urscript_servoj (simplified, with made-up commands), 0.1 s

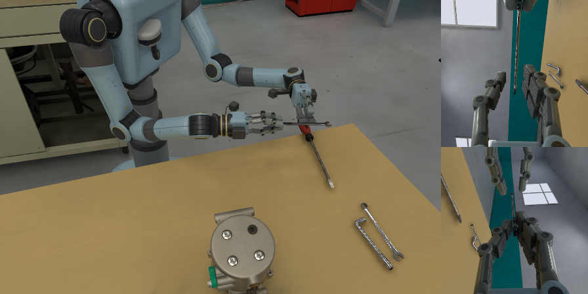R joints 12 -4 110 50 -37 43, 612 -115 188, 88 47 4, -4 -2 100, 5. L joints 37 -10 72 74 -57 16, 677 -39 189, 50 -86 4, 2 -3 -100, 26. Torso joints 351. Camera 851 -938 824, -35 67 -65, 88 47 1
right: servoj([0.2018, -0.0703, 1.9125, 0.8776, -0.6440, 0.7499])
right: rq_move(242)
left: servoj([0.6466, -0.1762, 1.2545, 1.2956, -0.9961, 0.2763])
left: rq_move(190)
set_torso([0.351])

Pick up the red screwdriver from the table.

right: servoj([0.2014, -0.0708, 1.9125, 0.8797, -0.6427, 0.7479])
right: rq_move(255)
left: servoj([0.6798, -0.2011, 1.1875, 1.2936, -0.9732, 0.2417])
left: rq_move(217)
